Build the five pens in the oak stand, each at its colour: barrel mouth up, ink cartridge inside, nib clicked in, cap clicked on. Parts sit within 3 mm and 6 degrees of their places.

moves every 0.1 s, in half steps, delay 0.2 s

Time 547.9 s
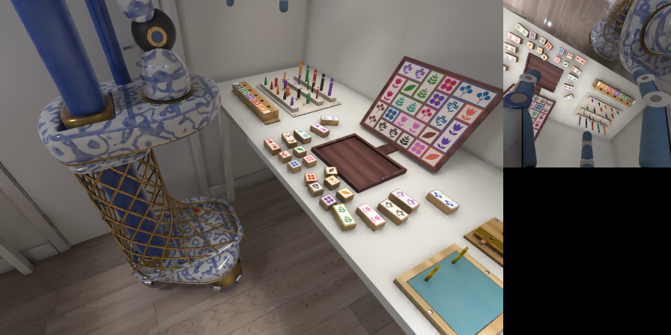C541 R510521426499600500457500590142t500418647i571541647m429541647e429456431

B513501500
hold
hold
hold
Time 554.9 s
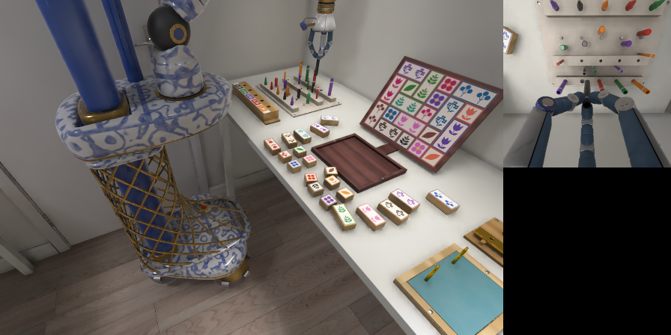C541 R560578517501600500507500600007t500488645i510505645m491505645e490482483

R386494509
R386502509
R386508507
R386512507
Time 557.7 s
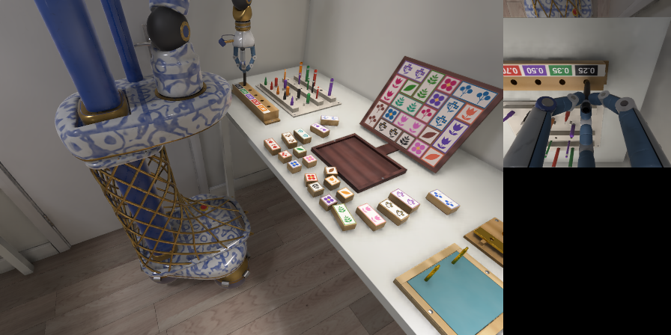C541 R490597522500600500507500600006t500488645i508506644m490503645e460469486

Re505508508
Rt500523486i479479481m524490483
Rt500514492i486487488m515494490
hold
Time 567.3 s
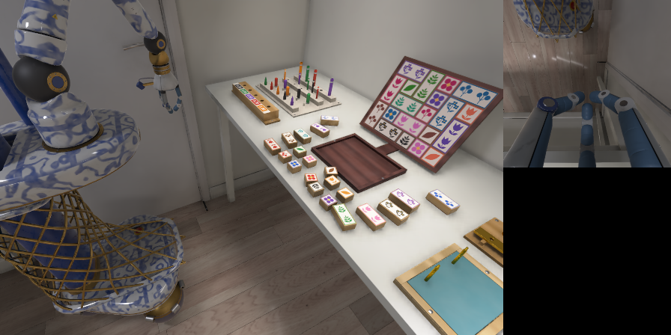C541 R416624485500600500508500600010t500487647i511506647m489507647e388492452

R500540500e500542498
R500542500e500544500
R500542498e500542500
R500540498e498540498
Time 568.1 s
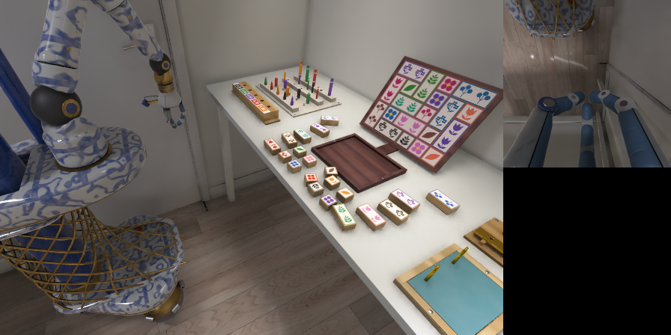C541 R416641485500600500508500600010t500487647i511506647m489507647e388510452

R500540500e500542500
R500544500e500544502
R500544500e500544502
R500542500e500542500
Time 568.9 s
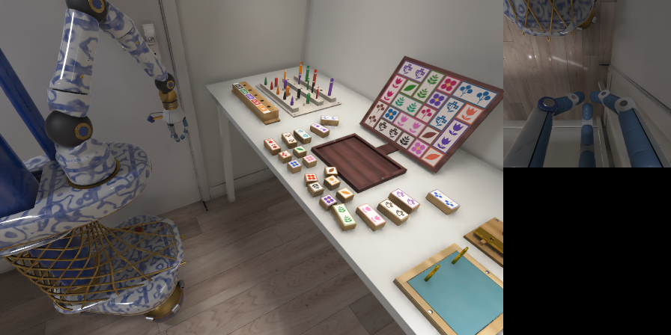C541 R416659485500600500508500600010t500487647i511506647m489507647e388527452

R500542500e500542500
R500542500e500542500
R500542500e500542500
R500540498e500542498
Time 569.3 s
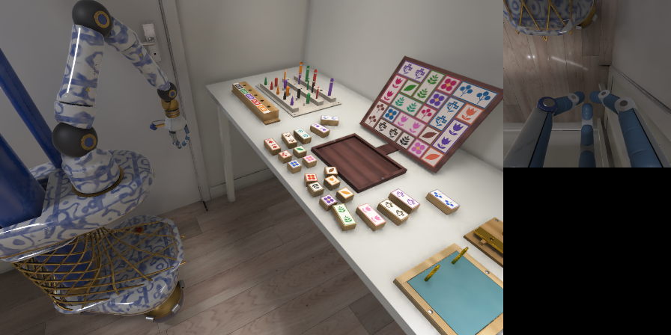C541 R416668485500600500508500600010t500487647i511506647m489507647e388536452

R500542500e500542500
R500542500e500542500
R500542500e500542500
R500542500e500542500
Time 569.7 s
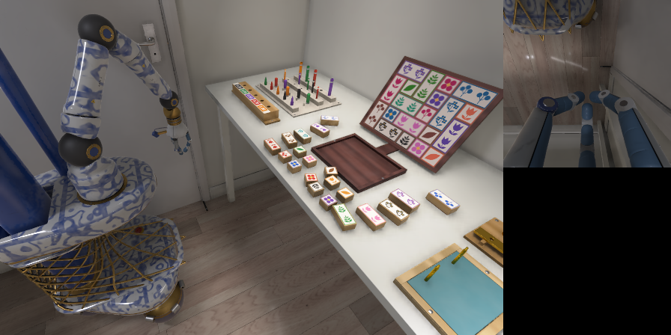C541 R416677485500600500508500600010t500487647i511506647m489507647e388545452

R500540500e500542500
R500540500e500542500
R500540500e498542498
R500546500e500546500
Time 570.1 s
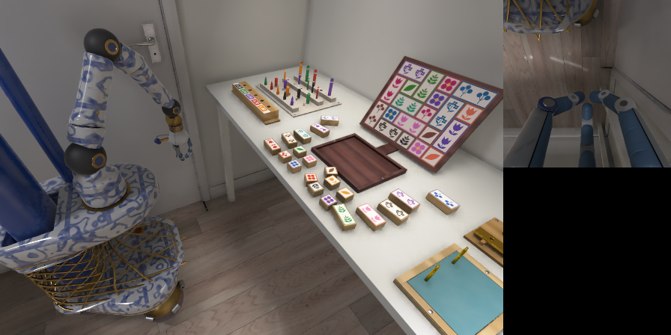C541 R416685485500600500508500600010t500487647i511506647m489507647e388554452

R500548500e500546502
R500544498e500544500
R500538500e498540496
R500530500e495538492
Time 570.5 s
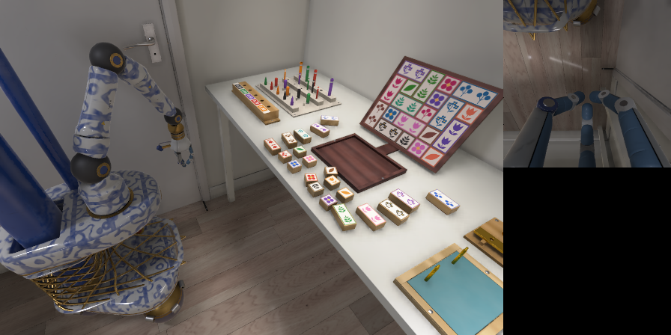C541 R416695485500600500508500600010t500487647i511506647m489507647e388563452

R500524500e495530494
R500518498e498520498
R500512500e500512500
hold
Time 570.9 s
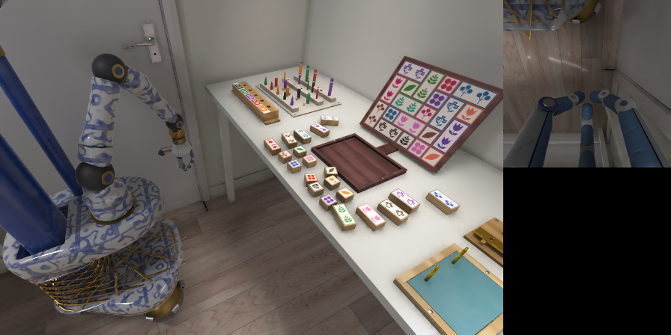C541 R416700485500600500508500600010t500487647i511506647m489507647e387570451

hold
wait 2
R500502500
R500508500e500508502
R500520500e500520500
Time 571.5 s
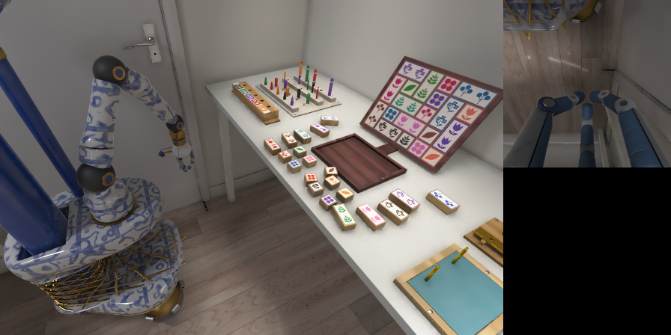C541 R416701485500600500508500600010t500487647i511506647m489507647e387570451

R500534500e500534500
R500546500e502544502
R500556500e505550508
R500552498e505548506
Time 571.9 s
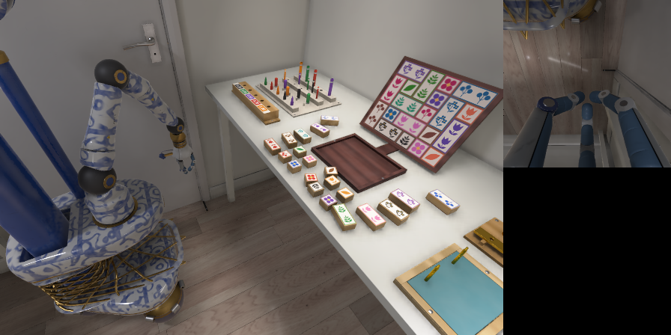C541 R416706485500600500508500600010t500487647i511506647m489507647e388577451

R500544498e502544502
R500540500e500542498
R500542500e500544498
R500544500e500544500
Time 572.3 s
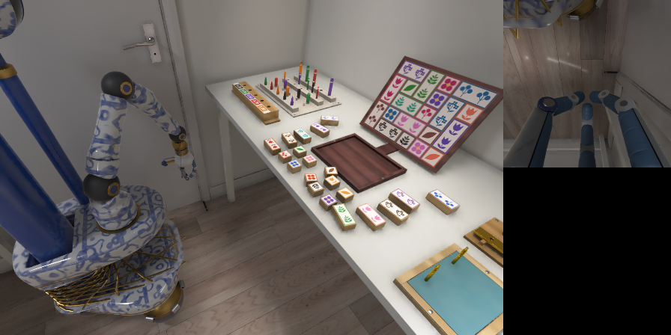C541 R416717485500600500508500600010t500487647i511506647m489507647e388586452

R500542500e500544500
R500542500e500544500
R500542500e500544500
R500542500e500542500
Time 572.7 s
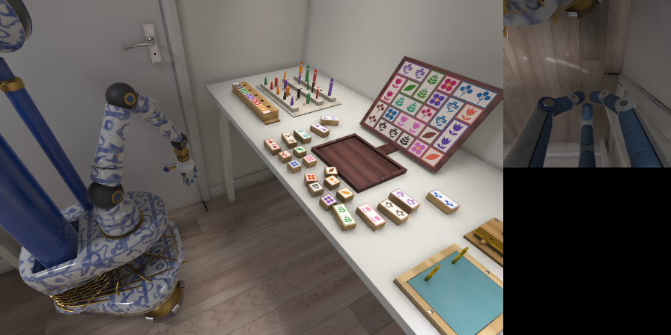C541 R416726485500600500508500600010t500487647i511506647m489507647e388596452

R500538500e498540498
R500532500e495536494
R500520500e495526492
hold
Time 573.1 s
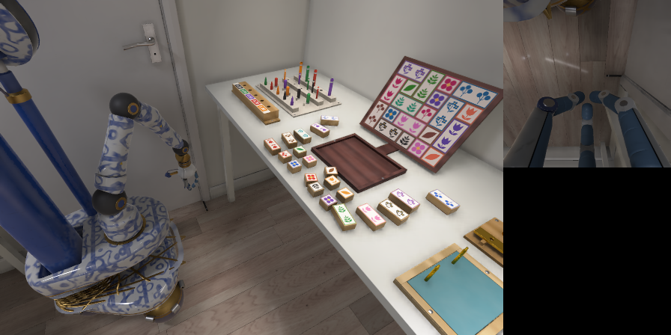C541 R416735485500600500508500600010t500487647i511506647m489507647e388604451

hold
hold
hold
hold
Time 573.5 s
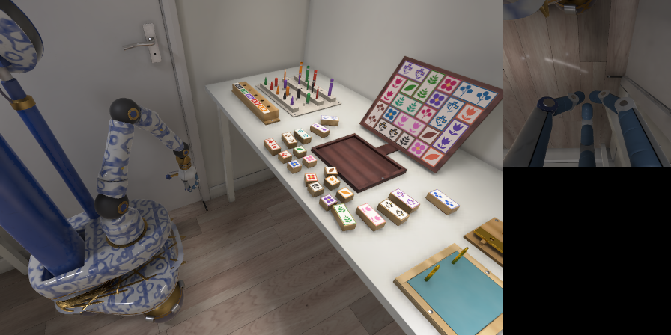C541 R416736485500600500508500600010t500487647i511506647m489507647e387605451

R502506502502506500500t500495500i504502500m496502500
R504514504504512502500t500491500i507504500m493504500
R509526507506522503500t500492500
R511536511506528505500
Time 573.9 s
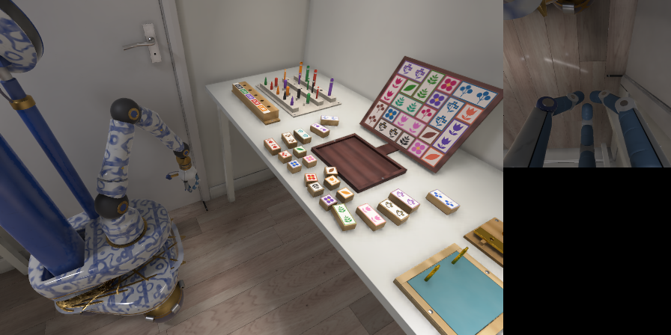C541 R416737485500600501512499599017t500483647i514508647m486508646e388606451

R509540513509534507500
R511542515511536507500
R511542515511538507500
R511544515511538509500
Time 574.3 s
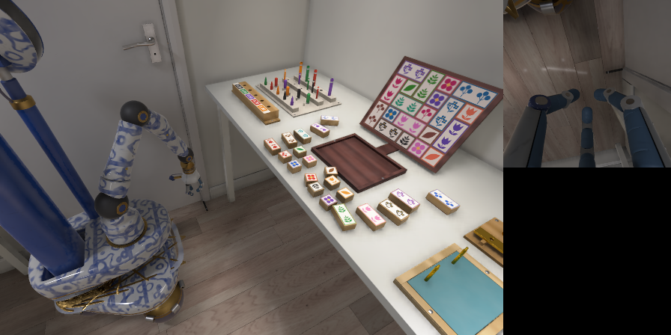C541 R418745488497600507535494594026t500478647i518510647m482511647e396611455

R509542513509538511500
R509540513509538511500
R509540515509538511500
R509540513509538511500
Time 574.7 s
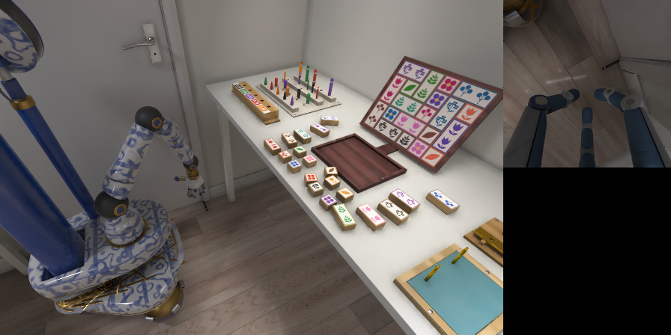C541 R420754491493599515560493580027t500478647i518510647m482511647e406618456

R509538513509538511500
R509538513509536513500
R509538513507536513500
R509538513507536515500
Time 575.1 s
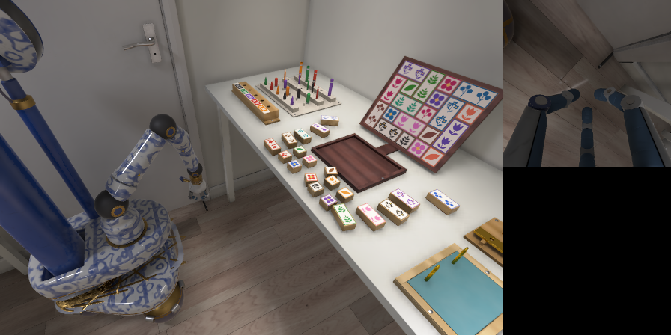C541 R422763494490597522580495560027t500478647i518510647m482511647e418626454

R507536513507536515500
R507536513507536515500
R507536513505536516500
R507536513506536518500
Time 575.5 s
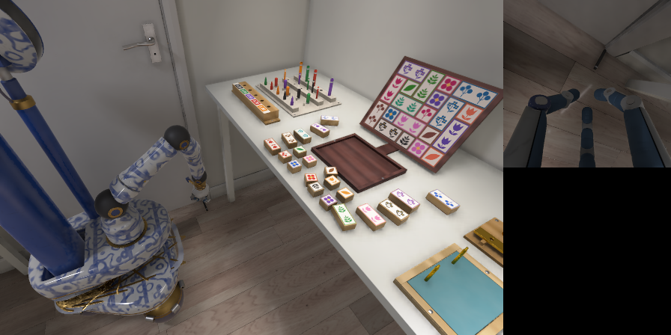C541 R423771497486594530593502537027t500478647i518510647m482511647e430636449

R505534514506536518500
R505534512506536520500
R505534512506534520500
R505532512506534520500
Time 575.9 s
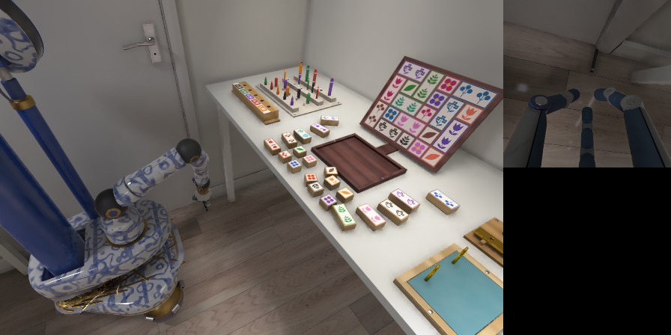C541 R424778500483591537598514512027t500478647i518510647m482511647e439647443

R503532512504534520500
R505532512504534522500
R505532514504534522500
R503530512504532522500
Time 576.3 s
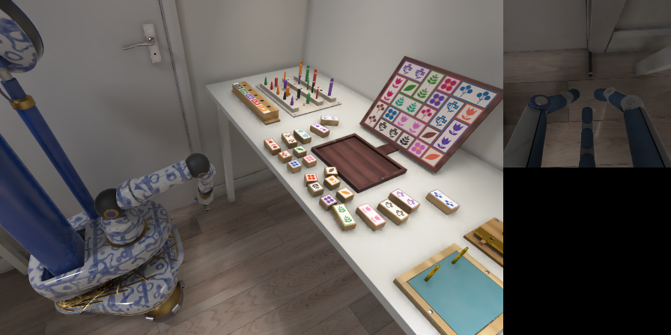C541 R425785503480588544595528488027t500478647i518510647m482511647e446660437

R501530512504532524500
R503530512502532524500
R501530512502532524500
R501528512502532524500
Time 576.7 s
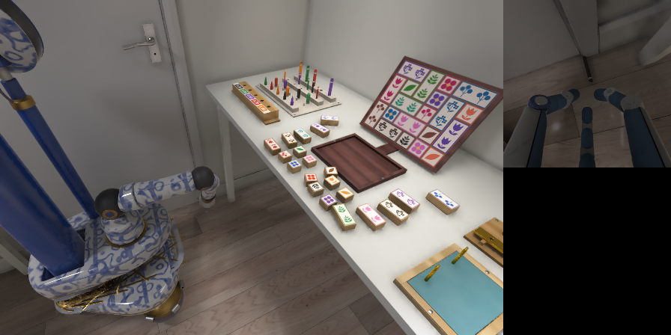C541 R425791506476583551584544467027t500478647i518510647m482511647e449671432

R501528512502530526500
R501528512502530526500e497538506
R499526512500530526500e496536504
R497526512500530526500e495532506
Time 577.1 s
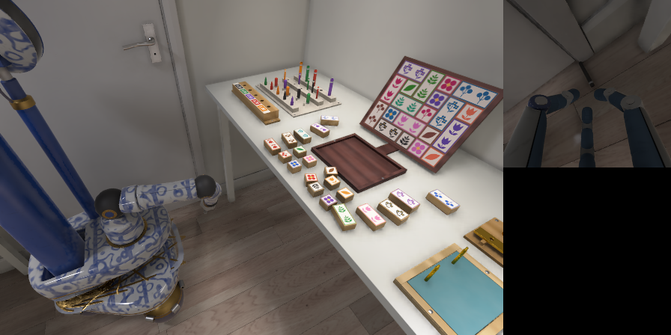C541 R425797509473578557565558451027t500478647i518510647m482511647e449680431

R497526510500528528500e493532511
R499524512500526528500e493534509
R499522510500522524500e493530509
R497520510502518518500e491526513
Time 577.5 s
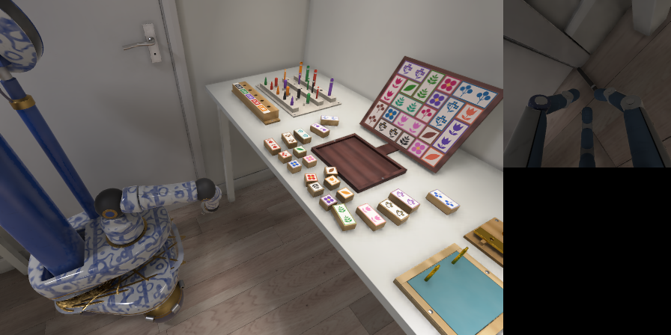C541 R424803512471572562541569440027t500478647i518510647m482511647e448686433

R495528514501510510500e487530517
R493532517500504504500
R495520512
R498508504
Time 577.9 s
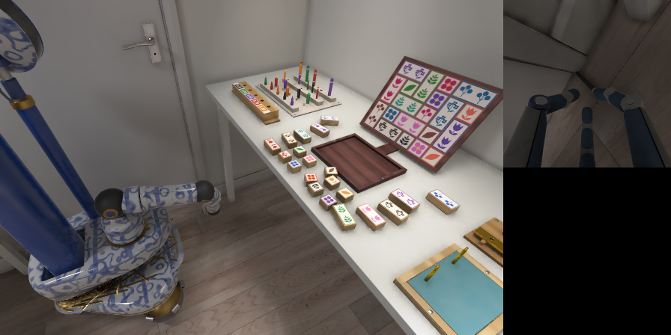C541 R423808515469569565529572437027t500478647i518510647m482511647e445693437

hold
hold
R493504507
R487510511
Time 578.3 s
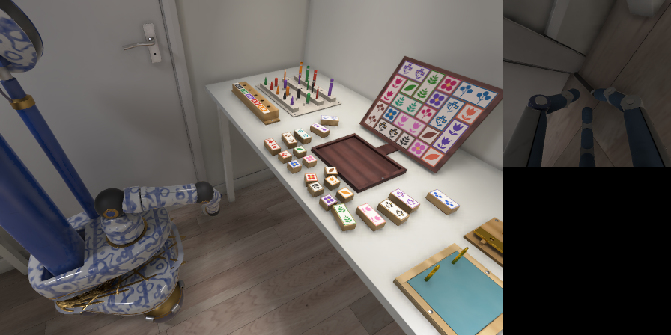C541 R423809515470569565529572437027t500478647i518510647m482511647e445694437

R485518515
R489524517
R493526517
R493526515
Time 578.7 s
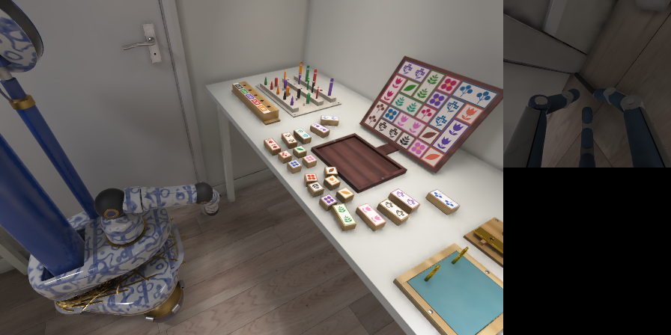C541 R421813518470569565529572437027t500478647i518510647m482511647e442698440

R493522513
R493520511
R499516508
R499512506
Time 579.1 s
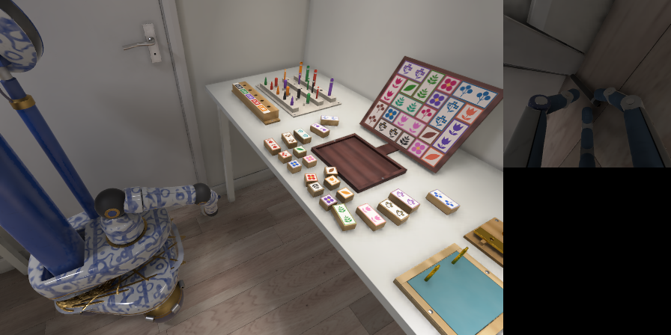C541 R419818521470569565529572437027t500478647i518510647m482511647e439702443

R498506504
hold
Ri501501500
Ri501502500m499501501
Ri492497500m507497501
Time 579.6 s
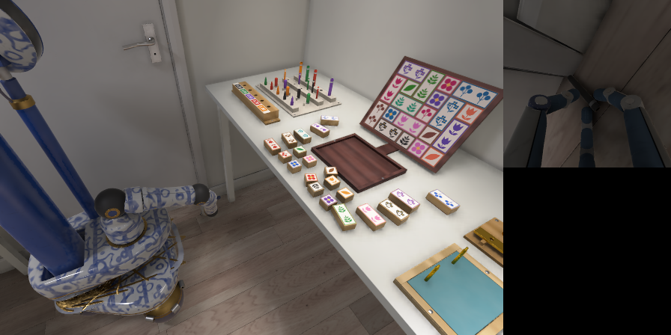C541 R419819522470570565529572437026t500478647i518510646m482510646e438704444

Ri489495500m511495501
Rm510496500
Rm507497499
Ri495499499
Rm506499499
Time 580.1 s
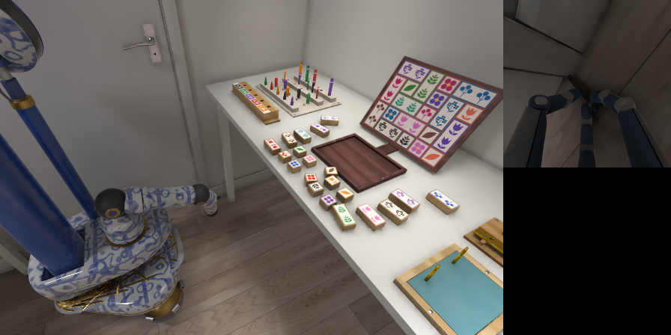C541 R419820522470570565529572437017t500478647i512506648m488506648e438704444

hold
R500500500
hold
hold
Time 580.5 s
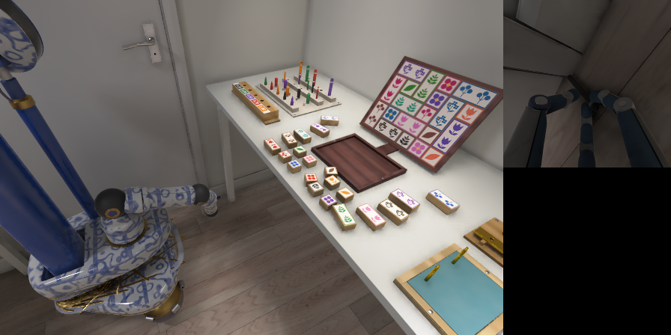C541 R419819522470570565529572437016t500478647i512506648m488506649e438704444

R500496500
R502490498
R503482494
R505478488
R507476485
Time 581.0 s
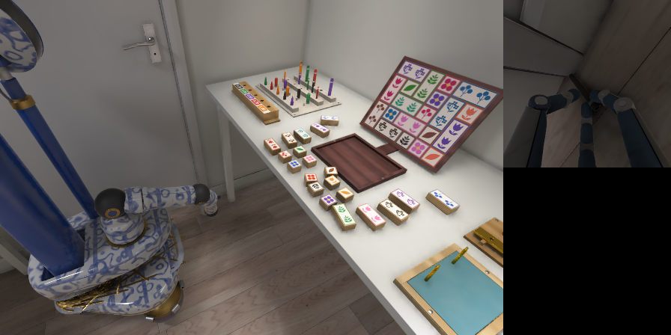C541 R419818521470569565529572437016t500478647i512506649m488506649e439702443

R507478485
R503486492
hold
R500498500
